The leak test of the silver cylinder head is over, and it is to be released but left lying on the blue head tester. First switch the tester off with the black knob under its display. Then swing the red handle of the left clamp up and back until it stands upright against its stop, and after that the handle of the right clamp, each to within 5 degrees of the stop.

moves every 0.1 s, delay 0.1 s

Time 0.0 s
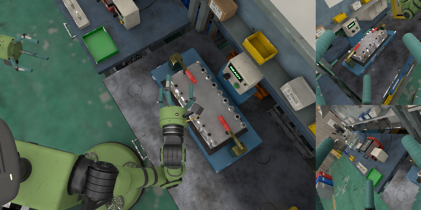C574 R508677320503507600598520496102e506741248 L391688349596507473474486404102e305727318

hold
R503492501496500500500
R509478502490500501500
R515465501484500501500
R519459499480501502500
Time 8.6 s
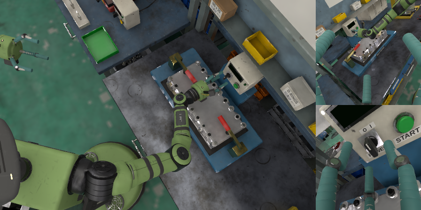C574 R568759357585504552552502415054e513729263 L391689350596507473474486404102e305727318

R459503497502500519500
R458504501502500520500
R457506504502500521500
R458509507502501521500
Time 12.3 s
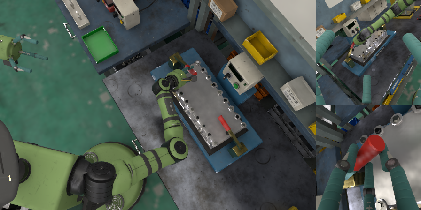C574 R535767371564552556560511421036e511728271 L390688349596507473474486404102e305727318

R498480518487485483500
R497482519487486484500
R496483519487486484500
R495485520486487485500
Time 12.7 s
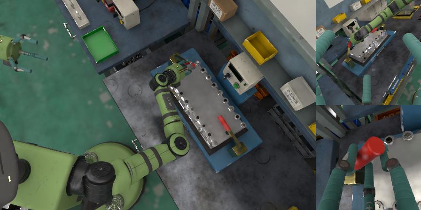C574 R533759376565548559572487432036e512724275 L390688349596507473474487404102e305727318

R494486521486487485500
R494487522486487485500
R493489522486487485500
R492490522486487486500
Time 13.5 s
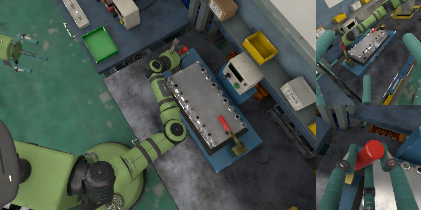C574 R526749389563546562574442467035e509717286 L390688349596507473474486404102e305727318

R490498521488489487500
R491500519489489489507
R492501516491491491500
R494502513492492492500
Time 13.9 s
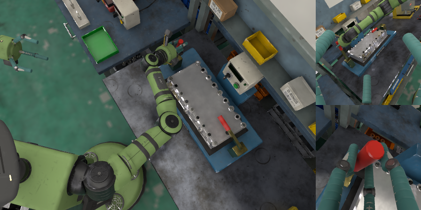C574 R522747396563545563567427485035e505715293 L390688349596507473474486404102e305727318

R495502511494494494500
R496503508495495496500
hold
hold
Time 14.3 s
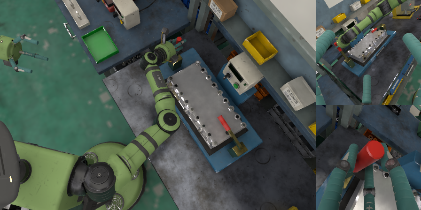C574 R521747398563544564563423491035e503714295 L391688348596507473474487404102e305727318

hold
R496502503497498498519
R494500498
R487493489497499499500
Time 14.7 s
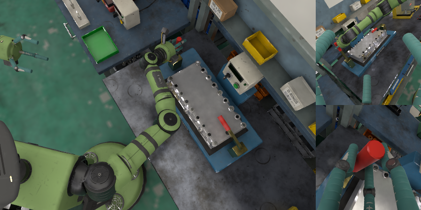C574 R521748398562544565562422493052e504714294 L391688349596507473474486404102e305727318

R481485476
R480483460497500499500
R487486448495500498500
R502495442494501498500
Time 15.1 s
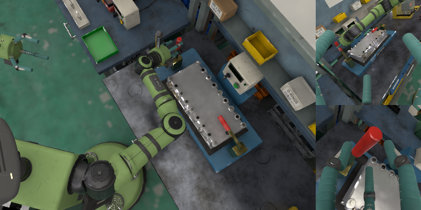C574 R515743389562545564562421496055e508713290 L390688350596507473474486404102e306727318

R515505442493501498500
R525512444493501498500
R529515446493501498500
R530517447493501499500
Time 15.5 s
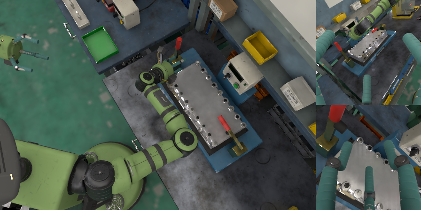C574 R520744369564549560559420502055e518710276 L391689350596507473474486404102e305727318

R531518448493501499500
R532519449493501498500
R533520450494501498500
R533521452494501498500
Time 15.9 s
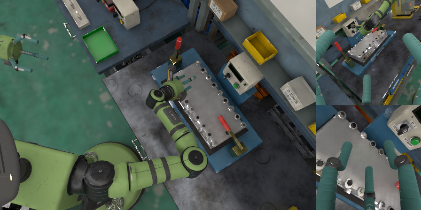C574 R531751349565552555558419508054e524706259 L391688349596507473474486404102e305727318

R534521452494501498500
R534522453493501498500
R534522453493501498500
R534523454493501499500
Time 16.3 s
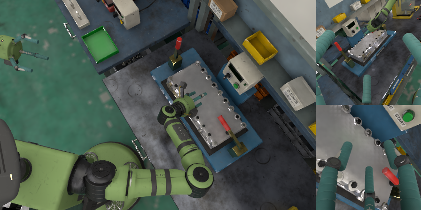C574 R544759332567554550556418514054e527700245 L391688349596507473474486404102e305727318

R534523454494501499500
R535524455494501498500
R535525456494501498500
R533525460494501498500
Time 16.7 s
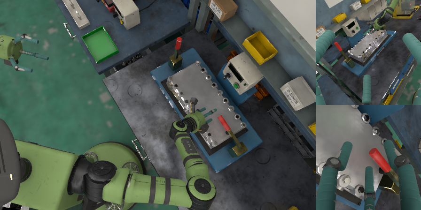C574 R556767315569557545554418520055e527694235 L391688349596507473474486404102e305727318

R529522466494501499500
R518515478496500499500
R509507490
hold
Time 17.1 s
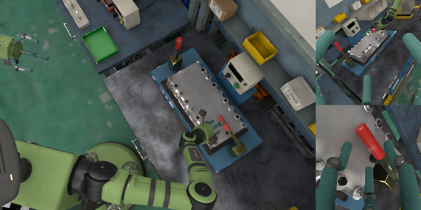C574 R566775304570558541553419525055e527691231 L391688349596507473474486404102e305727318

hold
hold
hold
R508506505
R515513509
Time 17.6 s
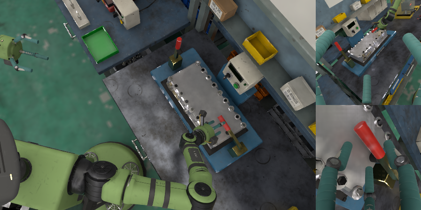C574 R566775304570558541553419525055e527692232 L391688349596507473474486404102e305727318

R519517512500501500500
R518516511
R513511508
R509506505
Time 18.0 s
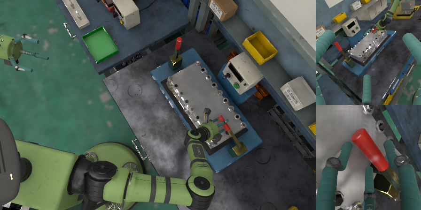C574 R573780308571558540553419524055e527697236 L391688350596507473474486404102e305727318

R504503502
hold
hold
R499500500500500500478
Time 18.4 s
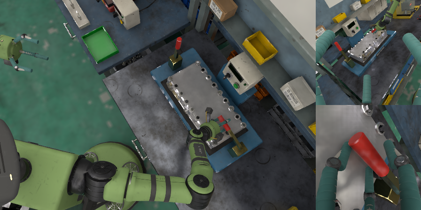C574 R574782309571558541553419524055e527698237 L391688349596507473474486404102e305727318

hold
R500500500
hold
R501498500
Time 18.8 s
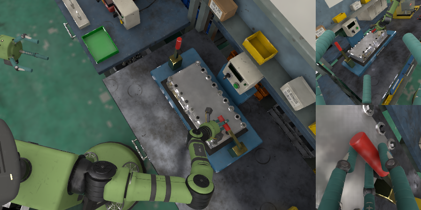C574 R574782309571558541553419524035e527698237 L391688349596507473474486404102e305727318

R501492499504503502500
R502484498508506504500
R504474497513510505500
R506465495517514506500
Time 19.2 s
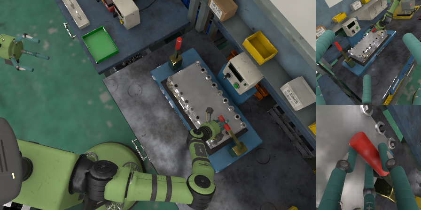C574 R574781308570559541556420520036e527698236 L392689350596507473474486404102e305727318

R509463494519516505500
R511469493519515505500
R512475492518514505500
R514476491518514505500
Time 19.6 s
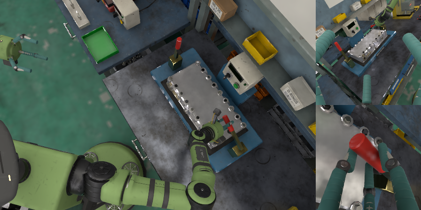C574 R575769306572555542563423493035e527691232 L390688349596507473474486404102e305727318

R515477489519515506500
R516478488519515506500
R517479487519515507500
R517481486518515507500
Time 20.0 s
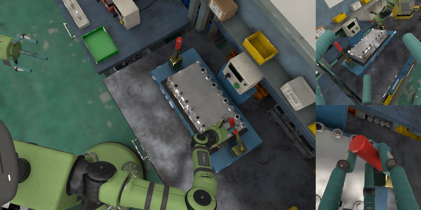C574 R578760302575551542565432467036e526686227 L390688349596507473474486404102e305727318

R517483486518515508500e496491487
R517485485518514508500e495492485
R518486484518514508500
R518488483517514508500
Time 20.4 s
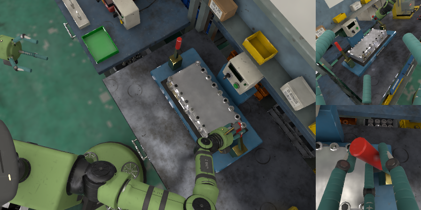C574 R582754296577549541564448443036e524681222 L390688349596507473474486404102e305727318

R518489483517514508500
R518491482517514508500
R517492481517513508500
R517494481517513508500
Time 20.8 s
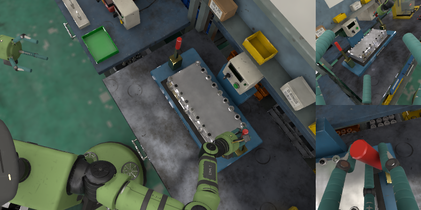C574 R587750290578549539557468424035e522679218 L390688349596507473474486404102e305727318

R516496482516512507500
R515497484514511506500
R513499486512510506500
R512499487510509505500
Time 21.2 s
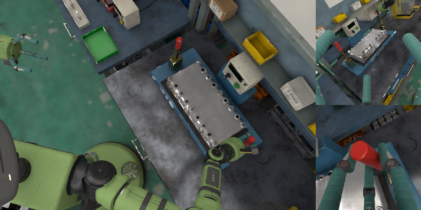C574 R591748284579548538548489413035e521677214 L390688349596507473474486404102e305727318

R510500489509508504500
R508501491507506503500
R507501493505505502500
hold
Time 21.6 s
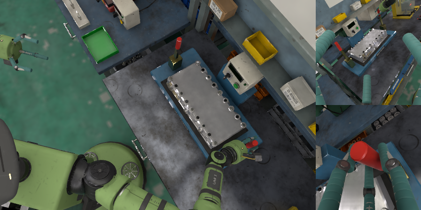C574 R593748281580548537543499410035e520677213 L390689350596507473474486404102e305727318

hold
hold
R503500494502502502540
R499498494502502502540
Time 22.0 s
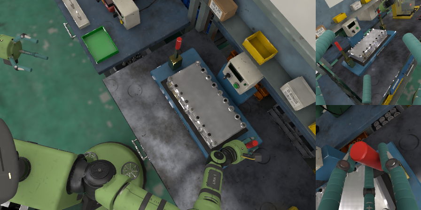C574 R593748281580548536542500409036e520678213 L390689350596507473474486404102e305727318

R488490490502502501540
R473482487501501501531e485485477
R461474483
R456469482
